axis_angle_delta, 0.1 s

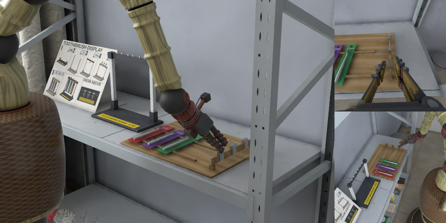R 600 -351 95, 70 15 -70, 21 -98 0, 27. Base. Camera -355 -1474 707, 53 78 -32, 82 -57 -2

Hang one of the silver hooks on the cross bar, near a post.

position: 0.7 0.2 -2.1; rotation: 0.12 0.19 -0.97 0.5
base: 0.0 0.0 0.0
